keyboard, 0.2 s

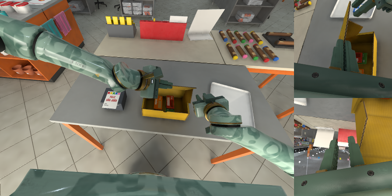R 246 420 316, 10 50 86, -95 30 -6, 20. L 89 349 320, 81 51 31, -9 63 -77, 2. Base. Camera 605, 0 81 59, 100 0 0

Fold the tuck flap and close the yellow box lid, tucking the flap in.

R> d23 r1 w13 k7 q9 l12 z40 L> f3 s3 i5 e1 l1 x2
